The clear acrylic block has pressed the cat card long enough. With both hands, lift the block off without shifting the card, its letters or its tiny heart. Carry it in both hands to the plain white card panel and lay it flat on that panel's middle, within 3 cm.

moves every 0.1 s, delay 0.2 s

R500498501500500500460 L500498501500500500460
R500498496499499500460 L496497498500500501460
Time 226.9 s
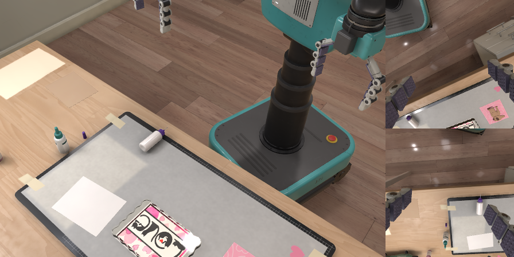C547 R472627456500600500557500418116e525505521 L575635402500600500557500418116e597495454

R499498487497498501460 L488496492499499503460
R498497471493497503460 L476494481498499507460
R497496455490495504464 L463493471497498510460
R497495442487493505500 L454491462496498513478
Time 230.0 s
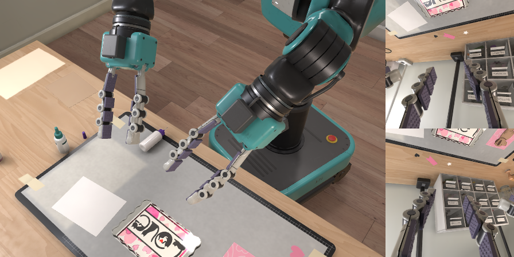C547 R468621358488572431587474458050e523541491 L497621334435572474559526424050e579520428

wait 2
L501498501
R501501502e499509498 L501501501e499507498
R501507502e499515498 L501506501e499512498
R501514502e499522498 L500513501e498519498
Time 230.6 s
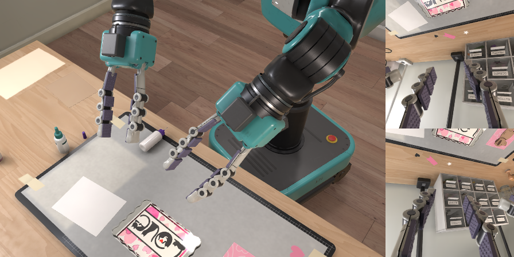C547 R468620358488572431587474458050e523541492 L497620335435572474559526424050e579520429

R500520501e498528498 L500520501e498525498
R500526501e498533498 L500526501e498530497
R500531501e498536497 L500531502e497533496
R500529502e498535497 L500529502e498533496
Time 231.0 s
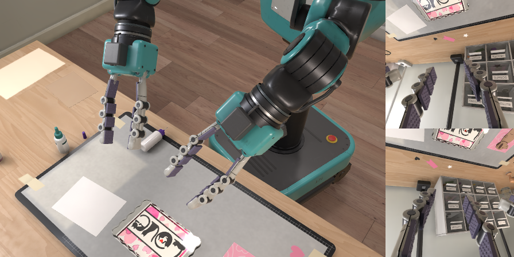C547 R468626359488572431587474458050e523545492 L498626335435572474559526424050e580524429

R500528502e498535498 L500528502e498533497
R500526502e499534498 L501526502e498532498
R501526501e499535498 L501526502e499532498
R501526501e499535498 L501526501e499532498
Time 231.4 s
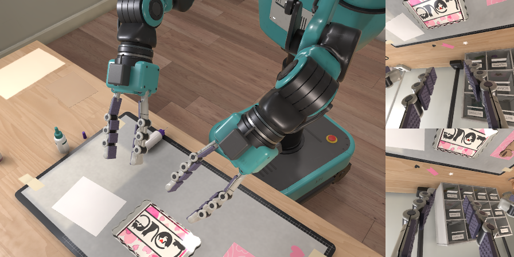C547 R468637359488572431587474458050e522555491 L497637335435572474559526424050e579534428

R501528501e499536498 L500528501e498533497
R500528502e498535498 L500528501e498533497
R500527502e498535498 L500527501e498533497
R500526501e498534498 L500526501e498532498
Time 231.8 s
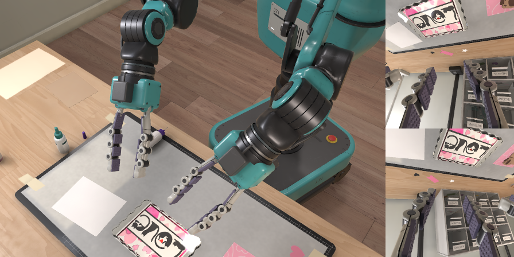C547 R468646359488572431587474458050e523565491 L498646335435572474559526424050e579544428

R500525501e499534498 L500525501e498531498
R501525501e499533498 L500525501e499530498
R501524501e499532498 L500524501e499530498
R501525502e499533498 L501525502e499530498
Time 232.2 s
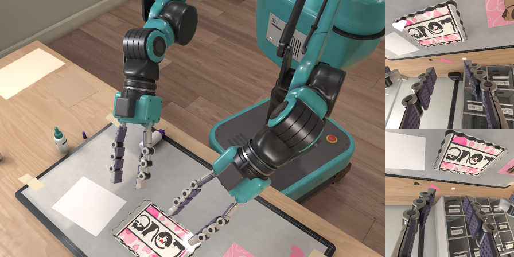C547 R468656359488572431587474458050e522575491 L497656335435572474559526424050e579553428

R500525502e499534499 L501525502e499531498
R500526502e498535498 L501526502e499532498
R500525501e499534499 L500524501e499531499
R500521501e499532499 L500520501e499529500
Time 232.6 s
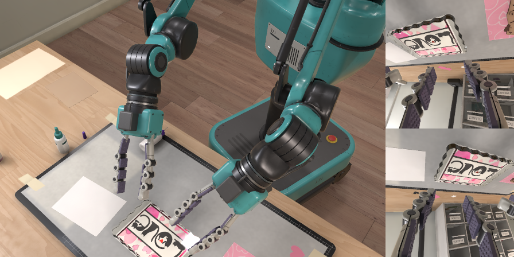C547 R468665359488572431587474458050e523584491 L498665335435572474559526424050e579563428

R500515501e499525499 L500514501e499522500
L500508501
hold
hold
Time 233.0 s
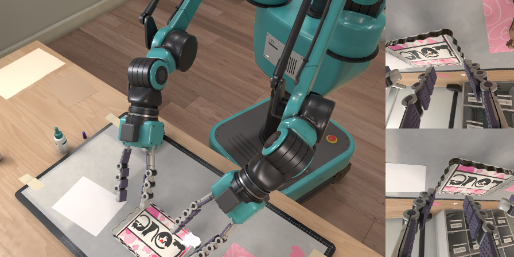C547 R468672359488572431587474458050e523592492 L497672335435572474559526424050e580571429

hold
hold
hold
R502506499 L499504501
R503512496 L498510500
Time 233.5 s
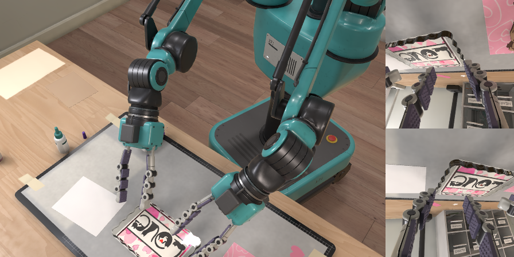C547 R468673359488572431587474458050e523593492 L497673335435572474559526424050e579572429

R504517495 L497515501
R503516496 L497515502
R504511498 L497511504
R504506498 L497506505
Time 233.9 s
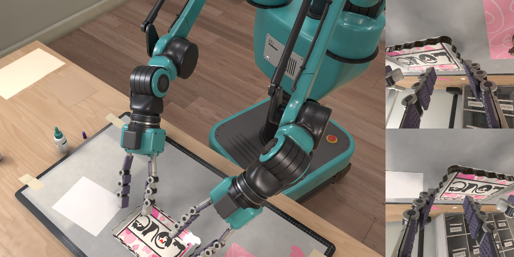C547 R469677357488572431587474458050e523596490 L497677334435572474559526424050e579574427

R505502497 L496502505
R505500497 L495500505
R506499496 L495499505
R506498497 L496498505
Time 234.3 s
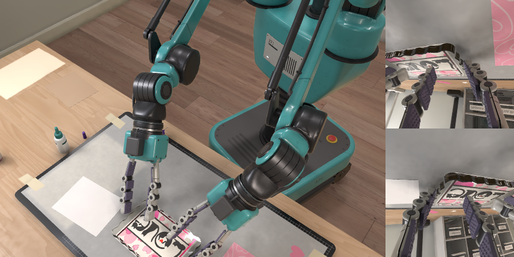C547 R470680356488572431587474458050e523599489 L495679336435572474559526424050e577576427

R506497497 L496497505500501500500
R506495497 L496495505
R506490498 L496490504
R506485498 L497485505
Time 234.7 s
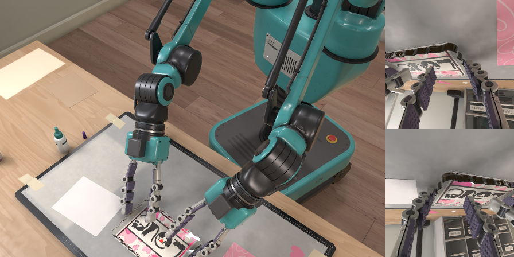C547 R470680355487572432587475457052e523599489 L495679336436572474560525424052e577576427

R506481498 L497481505
R505481498 L497481505
R505485498 L496485504
hold
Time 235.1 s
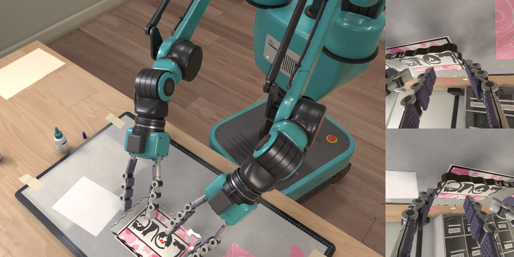C547 R471676355487572432587475457052e524597489 L495675336436572473560525424052e577574429

hold
hold
hold
R499496502 L490496508
R490494507 L482494513
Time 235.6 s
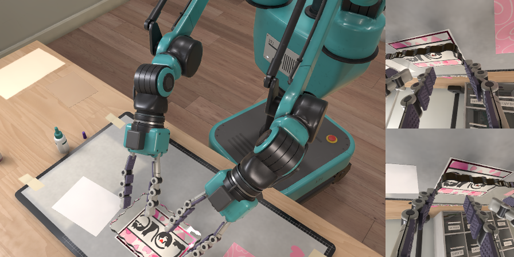C547 R470673355487572432587475457052e524596490 L495673336436572473560525424052e578572430

R476494514 L468493521501501501500
R465494521 L456493528
R456495526 L447495532
R451496529 L442496535
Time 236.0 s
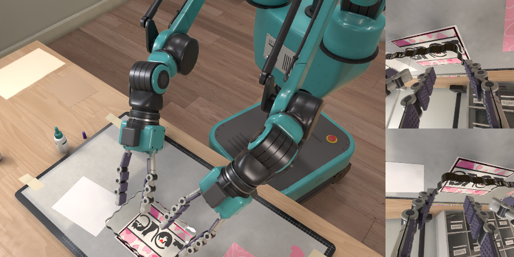C547 R467673357487572432587475457052e522595491 L491672338436572473560525424052e576572431

R449498529 L441498536
R450500529 L441500537
R453504527 L445504535
R458508524499499499500 L450507532
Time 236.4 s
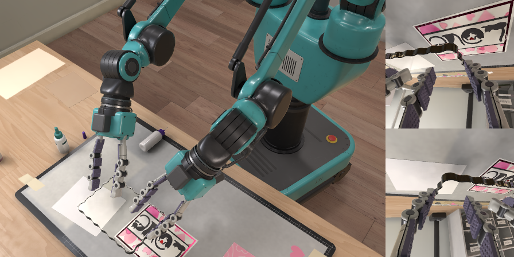C547 R450672366487572432587475457052e515596495 L474672347437573473560525424052e569573435

R468512519 L460512526
R479515513 L470515520
R491514506 L482514513
R498511502 L490511509
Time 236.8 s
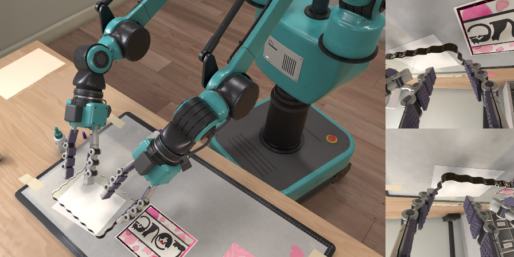C547 R434675375487572432587475457052e507602498 L458675356437573473560525424052e561577438

R503507499 L494507506
R504504498 L496504505
hold
hold
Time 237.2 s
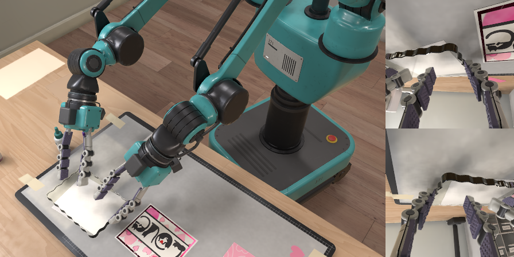C547 R430680377487572432587475457052e505606499 L454679358436572473560525424052e558580438

hold
R501499500 L499499502
R498497503 L502497500
R497494504 L503494498
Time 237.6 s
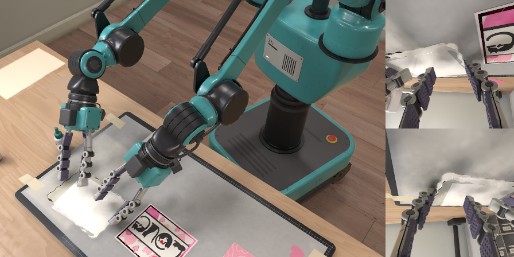C547 R430680377487572432587475457052e505606499 L454680358436572473560525424052e558581437

R496488506 L505488498
R500475510 L509475501
R504463515 L513463507
R511453522 L519453515
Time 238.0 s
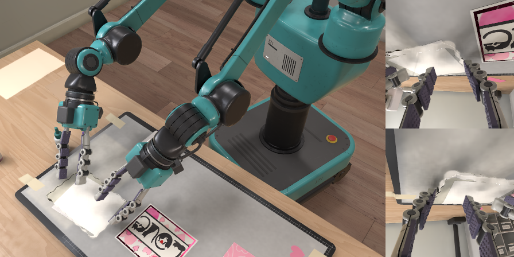C547 R429678378488572432587474458050e504606499 L455678357436572474559526424050e559580437

R515448529500500500540 L525448521500500500540
R519447535500500500540 L530447525500500500540
R521448538500500500540 L533448527500500500540
R520455536500500500540 L531456526500500500540
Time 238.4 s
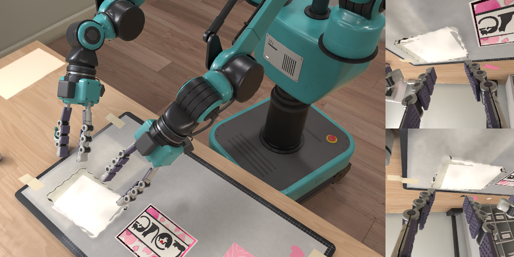C547 R432664385488572431587474458051e507590504 L462664362436572475559526424053e565569442

R517464531500500500539 L526464523500500500531
R512476522 L518476517
R508486514 L511485511
R504492507 L506492506
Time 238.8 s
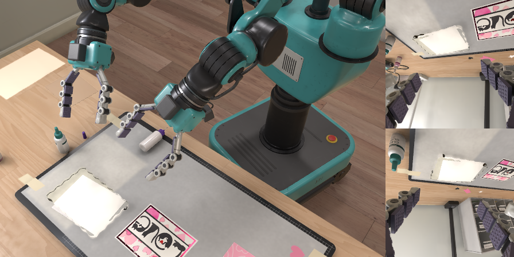C547 R438650397488572431587474458106e514572513 L471650370436572475559526424110e575556452

hold
hold
hold
hold
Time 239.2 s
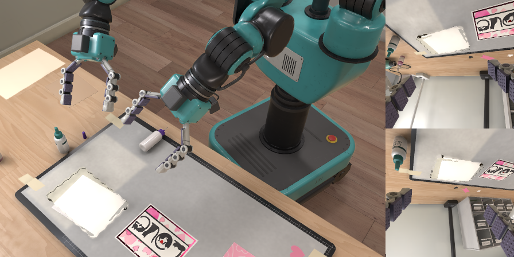C547 R439647399488572431587474458116e516568516 L473647372436572475559526424116e578553455

hold
hold
hold
hold
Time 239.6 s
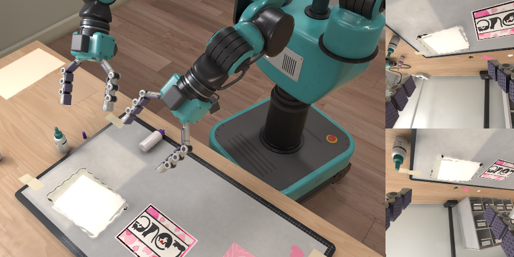C547 R439647399488572431587474458116e516567516 L473647372436572475559526424116e578553455

hold
hold
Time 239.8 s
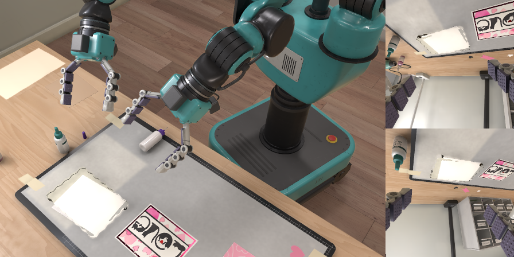C547 R439647399488572431587474458116e516567516 L473647372436572475559526424116e578553455

hold
hold
hold
hold
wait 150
done
